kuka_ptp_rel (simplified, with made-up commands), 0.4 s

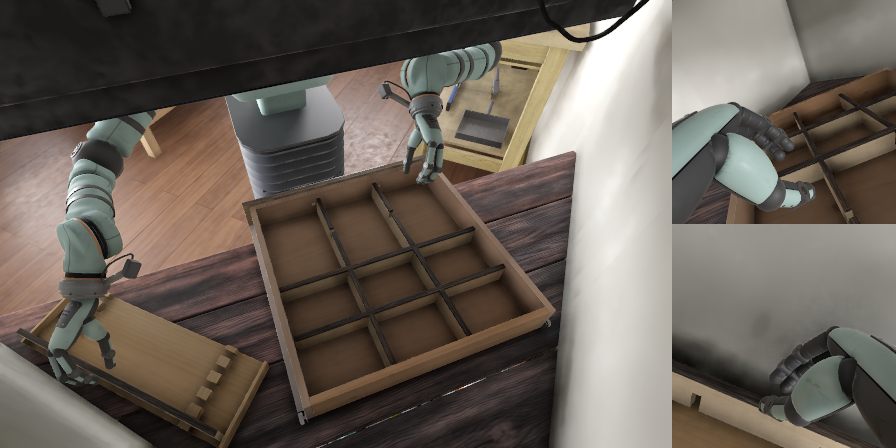R joints 46 54 -15 77 41 -68 92, 695 -453 899, 48 14 -87, 64 -73 24, 15, tips 13 25 105, 18 53 106, 3 53 106. L joints 54 66 -36 128 60 -77 108, 539 152 971, 28 -44 -86, -96 -13 -25, 35, tips 13 -15 105, 18 -63 106, 4 -63 105. Torso joints 189. Base. Camera 997 -155 1452, -62 19 -76, 33 94 -3

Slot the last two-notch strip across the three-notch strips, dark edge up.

R: PTP_REL {A1 -1.13, A2 -0.44, A3 -2.08, A4 -1.49, A5 -3.13, A6 4.40, A7 1.08}
L: GRIP(35.4)
